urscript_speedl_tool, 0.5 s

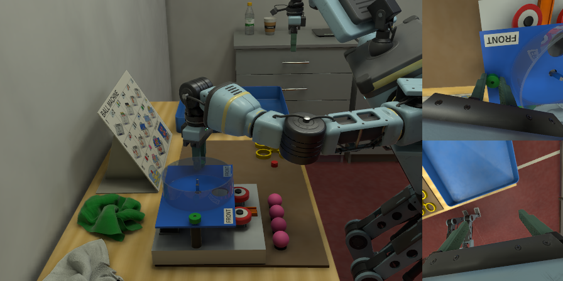R 324 438 1832, 0 100 0, 16 0 99, 110. L -49 591 1116, 0 100 0, -33 0 -94, 27. Base. Camera 728, -1 42 91, 100 3 0

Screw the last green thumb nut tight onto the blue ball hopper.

speedl(in_tool([0.000, 0.000, 0.000, 0.00, 0.00, 0.00]), a=5) # right
rq_move(0) # right
speedl(in_tool([0.000, 0.000, -0.001, 0.01, 0.00, 2.07]), a=5) # left
rq_move(211) # left
set_base([0.000, 0.000, 0.000])
